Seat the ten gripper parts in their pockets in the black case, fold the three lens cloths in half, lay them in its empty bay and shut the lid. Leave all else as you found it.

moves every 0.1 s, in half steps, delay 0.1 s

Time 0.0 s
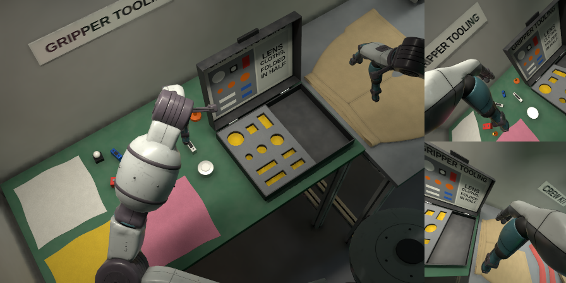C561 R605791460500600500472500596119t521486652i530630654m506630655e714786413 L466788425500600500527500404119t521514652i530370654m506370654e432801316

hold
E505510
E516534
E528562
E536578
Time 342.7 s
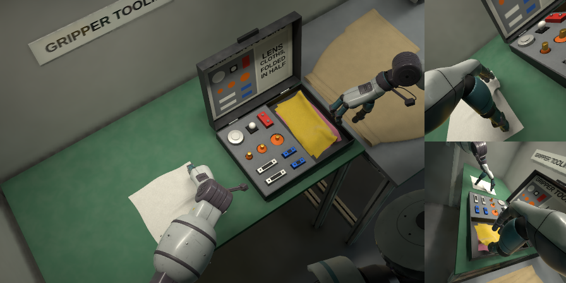C561 R600838454489599492401488494035t521530654i530586654m506586655e735806425 L481863401499600503545503411118t521509653i530371654m506371654e448810269

R437480457507486488500t500490500i500510500m500510500 L473490504500522500500t500489500i500509500m500510500
R422478447510484485500t500492500i500508500m500508500 L468490504498528499500t500489500i500510500m500511500
R414484441510482488500e413468544 L465490504498530499500t500489500i500510500m500511500
R414492443506484492500e415470538 L466490506500532500500t500489500i500510500m500511500
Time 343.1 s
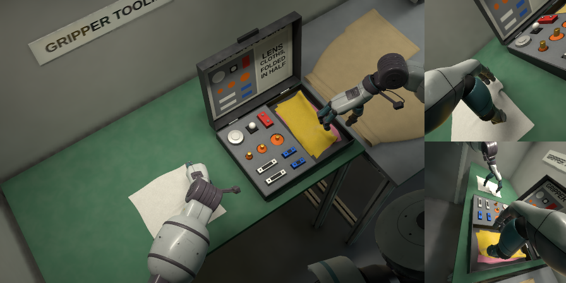C561 R585834443499600499402499482057t521520654i530597654m506597655e720799433 L475861402499600501526501403087t522493653i530385654m506385654e449808265

R416498445503484497500e416478534 L468490507501532498500i500511500m500511500
R416500445501486498500e416486531 L469490508501532498500t500495500i500511500m500511500
R413500445500486500500e416490528 L468490507500530500500t500497500i500511500m500511500
R413502445499486502500e416494526 L469494505498530499500i500505500m500505500
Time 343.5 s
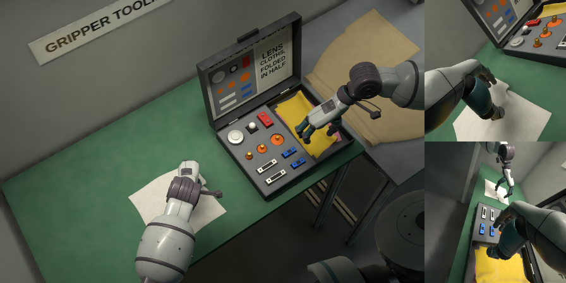C561 R567834432501600500404501471058t521519654i530597654m506597655e702795440 L468859404500600501503501400065t522485653i530399655m506399654e450807264

R412502447499486502500e411490522 L469496505498532499500t500497500i500504500m500504500
R412502447502486501500 L471496507500532500500t500499500m500501500
R412500447502486501500 L469496508500532500500t500492500i500506500m500503500
R413506445499488502500e406500512 L471502507498532499500t500499500i500501500m500501500
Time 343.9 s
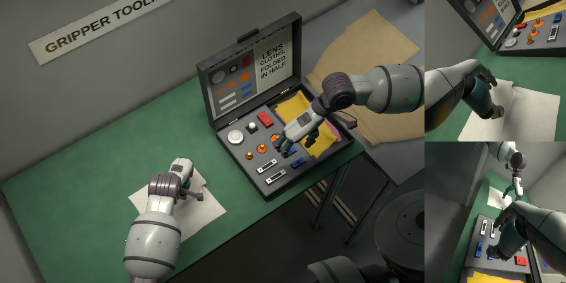C561 R551834422501600500407501463058t521519654i530597654m506597655e682794444 L463858405500600501483501401060t522483653i530403655m506402654e449808266

R413504448499488502500e405494507 L468500510500530500500i500499500
R413504448500486503500e404494503 L468500510500530500500m500499500
R415504446500486503500e406498499 L468500510500532500500
R416506448500488500500 L467504509500532500500
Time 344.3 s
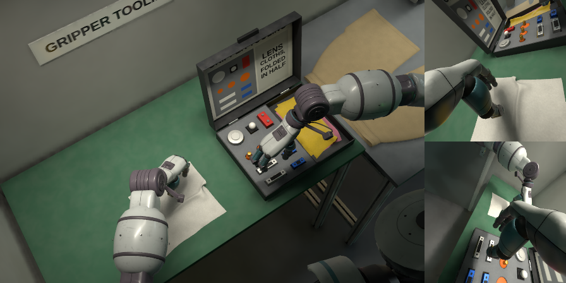C561 R533835411501600500411501454058t521519654i530597654m506597655e661792444 L457858407500600501461501408058t522481653i530403655m506403654e447812272

R415508449500492500500 L465502510500530500500
R413514448e408502488 L465504510500530500500
R412520447500498503500e409500484 L470504511500532500500
R412524447500496503500e412502481 L474506509499532502500
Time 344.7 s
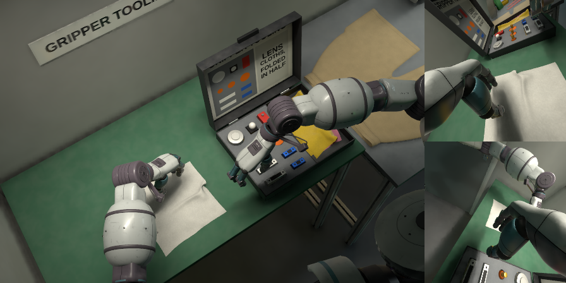C561 R514837400502600500414501450058t521519654i530597654m506597655e641793442 L449858409501600501441501419059t522482653i530403655m506403654e446816280

R413530448e412508478 L478506508499532502500
R415536449502498501500e410512474 L479506506499530502500
R416540450502496501500e412514471 L485508506499530502500
R418542449500496503500e416522469 L489508504499530502500
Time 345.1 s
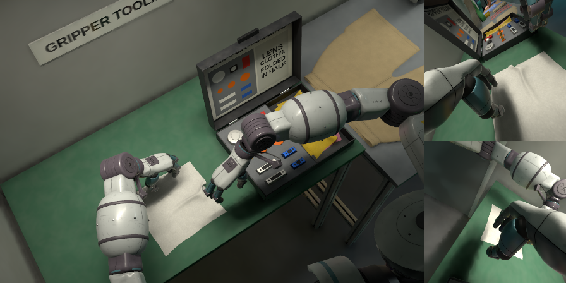C561 R494845387502600500415501447058t521519654i530597654m506597655e621795436 L444860410500600501422501437059t522482653i530403655m506403654e445820289

R422546453500498503500e422528468 L495520503498520499500
R428550455500498503500e426526467 L499528502498508499500
R434558460e433528467 L501524498
R442562464500498503500e442532469
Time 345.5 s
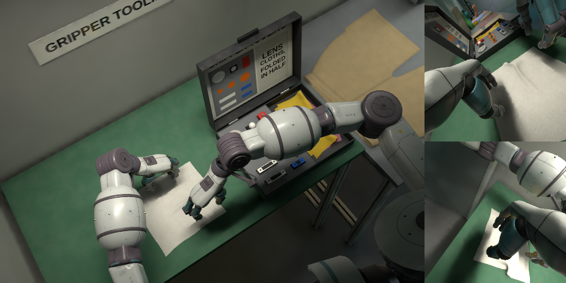C561 R480854379501600499416501445058t521519654i530597654m506597655e605800429 L444864411501600500417501445059t522482653i530403655m506403654e445822292

R456558471
R471546481
R488528493 L502500501
hold
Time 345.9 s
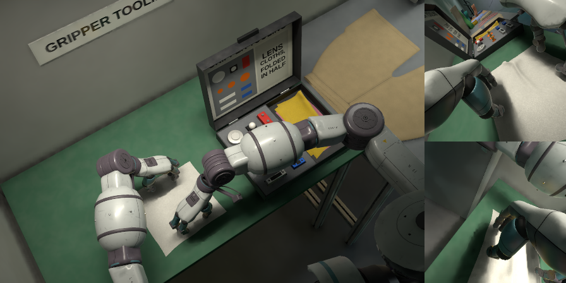C561 R472865373501600499417500445058t521519654i530597654m506597655e599806425 L444865410501600500417501445059t522482653i530403655m506403654e445822292

R500500500
hold
hold
hold
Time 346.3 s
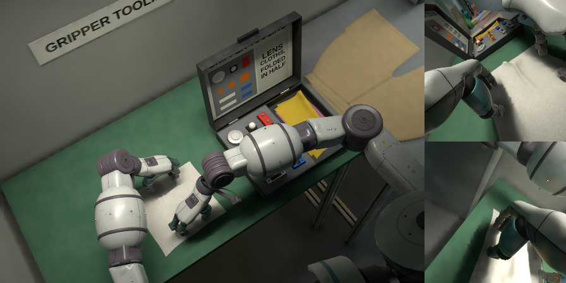C561 R472865373500600500417500445058t521519654i530597654m506597655e599806425 L444865410501600500417501445059t522482653i530403655m506403654e445822292

R502502501 L500502500
R502510501 L500510500
R500520500 L498518499
R500520500 L497518500
R500514500 L497512500
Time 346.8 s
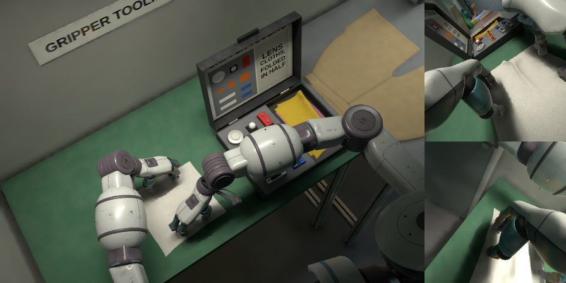C561 R472868373500600500417500445058t521519654i530597654m506597655e599808425 L444867410501600500417501445059t522482653i530403655m506403654e445822292

R500508500 L500508500
hold
hold
Rt501500499 L499508502500500500500t500499500
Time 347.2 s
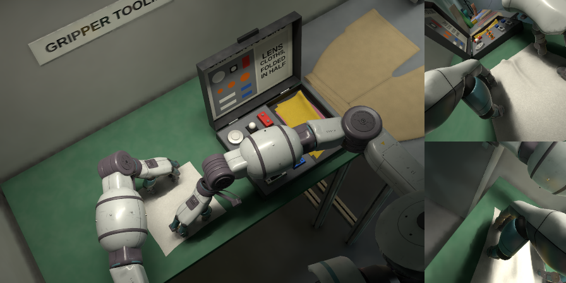C561 R472868373500600500417500445058t521519653i530597654m506597654e599808425 L444868410500600500417500444059t521482653i530403654m506403654e445822292

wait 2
Ri500501501
hold
L499506502m499500500
hold
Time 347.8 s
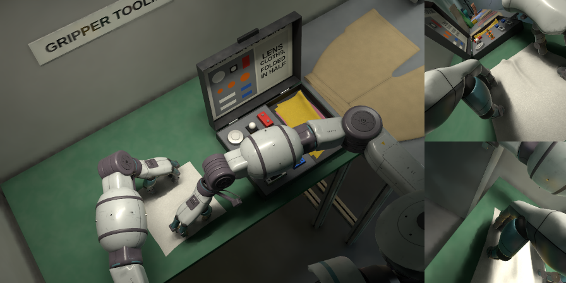C561 R472868373499600499417499445058t522519653i530596655m506597654e599809425 L444868410500600500417500444059t521482653i530403654m505403654e445822292

Rt500500501
hold
Ri500502500 Lm501500500
Lt500498500
Rt500501500i500498500m500499500 Li500501500m500501500
Rt500505500i500494500m500495500 Lt500495500i500505500m500505500
Rt500508500i500491500m500492500 L499508502t500492500i500508500m500508500
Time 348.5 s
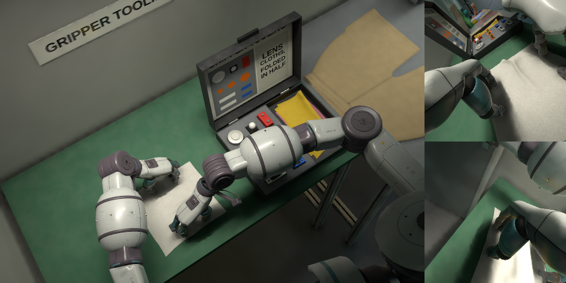C561 R472868373500600499417499445056t522520653i530596655m506596654e599808425 L444868410500600500417500444057t521481653i530403654m506404654e445822292

Rt500511500i500488500m500490500 Lt500489500i500511500m500510500
Rt500512500i500500499m500489500 Lt500489500i500512500m500511500
R500508503t500512499m500489500 Lt500490500i500513500m500511500
Rt500512499m500495500 L497508500t500489500i500512500m500505500
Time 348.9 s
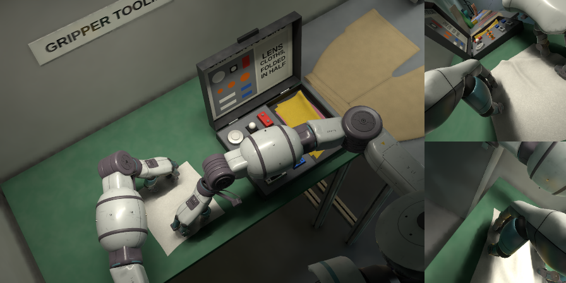C561 R472868373500600500417500445039t522528654i530593654m506583655e599808425 L444867410500600500417500444037t521473654i530413655m506417654e445822292

R497508500t500506499m500495500 Lt500489500i500507500m500505500
Rt500506499m500497500 Lt500495499i500508499
R496506499t500506500 L496508499t500496500i500506499
Lt501492498i500509498m500502499
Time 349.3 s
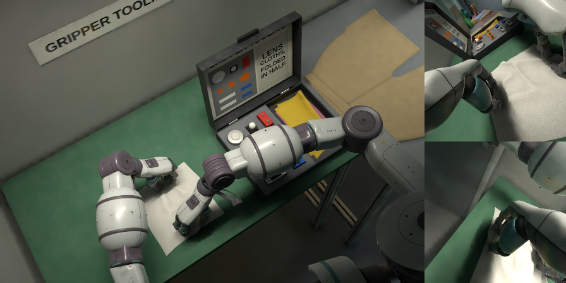C561 R472868373501600500417500445035t522531654i530595654m506578655e599808425 L444867411500600500417501444024t521464653i530418655m506422654e445822292

Lt501485496i500514496m500504498
R498508499t500506498i500499500m500499499 Lt502482495i499513496m500506498
Rt501516496i500492500m500495499 Lt501488497i500507498m500504499
Rt502525493i500487499m500493498 Lt500498499i500501500m500501500
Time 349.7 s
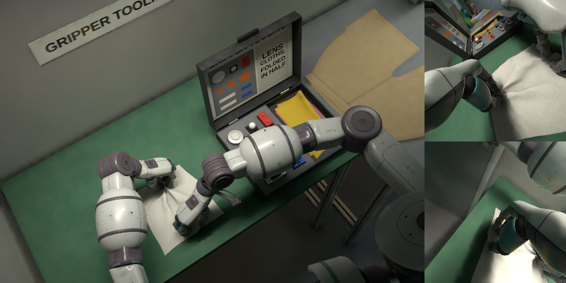C561 R472868373501600500417501445029t522535653i530593654m506576654e599808425 L444868410500600500417500444001t522450650i529431652m506427653e445822292

Rt502525493i500486498m500493498 L500504500t500502501i500500501m500500501
Ri500487497m500494498 L500506500t500504501i500498501m500499501
Rt500508498i500491498m500495499 Lt500505502
Rt500503499 Li500497501
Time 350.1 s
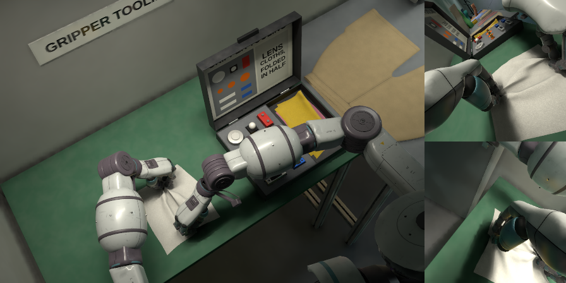C561 R472869373500600500417500445000t524559647i530580652m506569652e599809425 L444868410500600501417501444002t522452651i530432652m506427653e445822292

R499504502t499499501i500499500m500498500 Lt499506502i500496502m500499501
R499506502t499495503i500501501m500499501
Rt499492504i500504502 Lt499506502
R499506502t499492504i500505502
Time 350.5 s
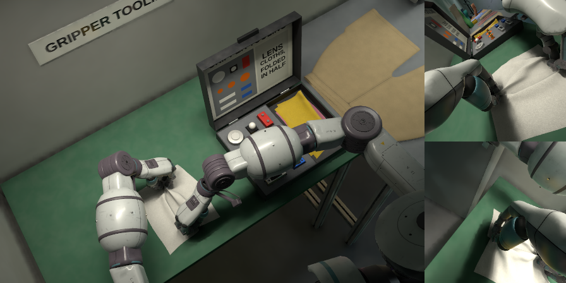C561 R472869373500600499417500445000t523556649i530578652m506566653e599809425 L444868410500600500417500444004t522453651i530431653m506426654e445822292

Rt499494503m500500501
Rt499494502
Ri500505501m500500501
Rt499494502
Rt499494502i500504501
R499508502t499494502
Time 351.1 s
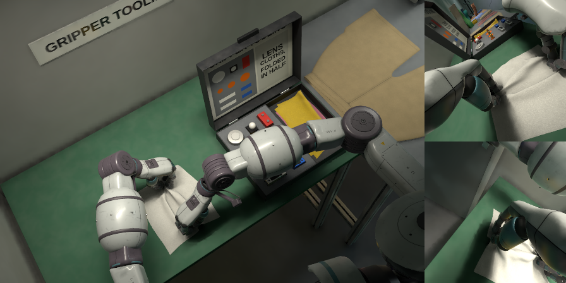C561 R472868373500600500417500445002t522551651i530582654m506566654e599809425 L444868410500600500417500444005t522454652i530431653m506426654e445822292

Ri500503501 L497508500
R499506502t499494502m500501501
hold
R499508502i500503501 Lt500505501
hold
hold
L497506500
R499506502
L499508502
R499508502
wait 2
R499500502t500493502m500503501
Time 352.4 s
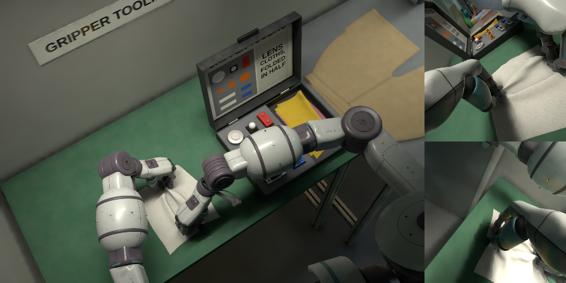C561 R472868373500600500417500445003t522551652i530583654m506566654e599809425 L444868410500600500417500444007t522456652i530430654m506426654e445822292

R499498502t499483503i500509501m499515502
R497494500t500471502i500515501m500523501
R497490500501500498500t500473500i500515500m500527500
R493488499503500500500t500478499m500517499
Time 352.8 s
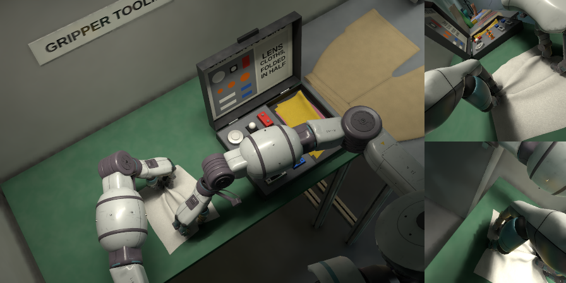C561 R472866373501600500417501445053t521522654i530599655m506592655e598808425 L444868410500600500417500444007t522456652i530430654m506426654e445822292

R490490497502500501500t500489499m500513499
R488494495
R491496498500500503500t500499500
hold
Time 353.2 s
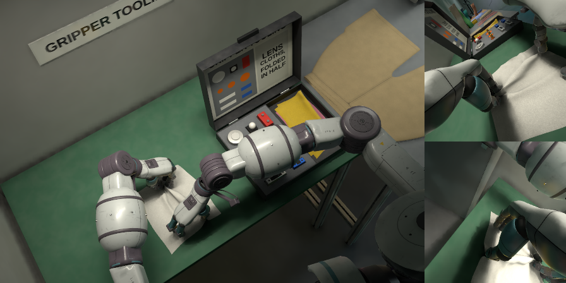C561 R470865372499600501417500445066t521514653i530601655m506601655e597807424 L444868410500600500417500444007t522456652i530430654m506426654e445822292

hold
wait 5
R497500500
hold
hold
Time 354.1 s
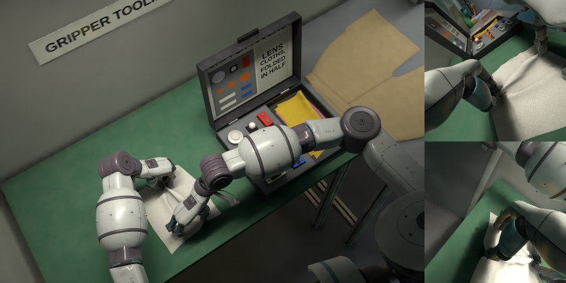C561 R470865372499600501417499445066t521514654i530601655m506601655e597807424 L444868410500600500417500444007t522456652i530430654m506426654e445822292

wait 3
R499502502
hold
hold
R499496502
R499488502
R500482503
R505484504498500499500
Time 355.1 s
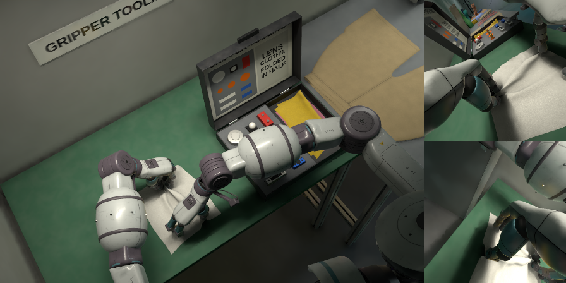C561 R469863372499600501417499445066t521515654i530601655m506601655e597806424 L444868410500600500417500444007t522456652i530430654m506426654e445822292

R511488509
R518492513e515484510
R521496515e522486514
R521500515e524498515
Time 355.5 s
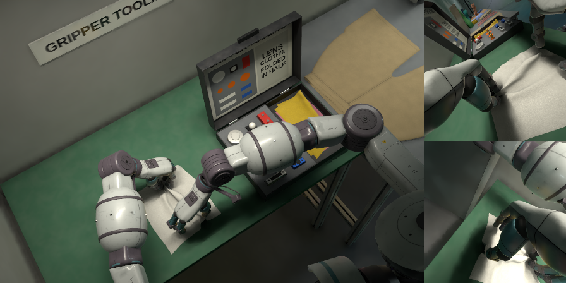C561 R472860374499600501417500445066t521515654i530601655m506601655e601804426 L444868410500600500417500444007t522456652i530430654m506426654e445822292

R520506517
R520510514
R514514512
R508518506
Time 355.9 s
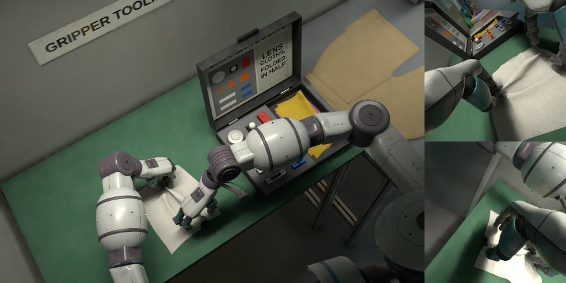C561 R477862377499600500417499445066t521515654i530601655m506601655e605805429 L444868410500600500417500444007t522456652i530430654m506426654e445822292

R502522501
R500524500
R499522502
R500518503
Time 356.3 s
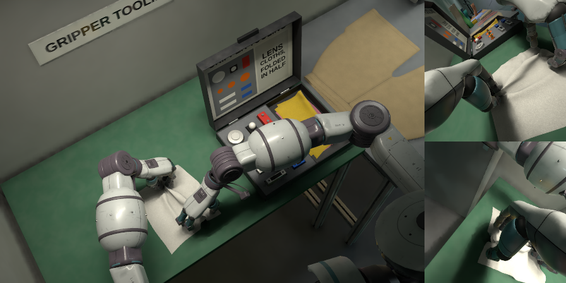C561 R477866378499600500417500445066t521515654i530601655m506601655e605808429 L444868410500600500417500444007t522456652i530430654m506426654e445822292

hold
hold
hold
R494502498t500504500i500497500m500496500
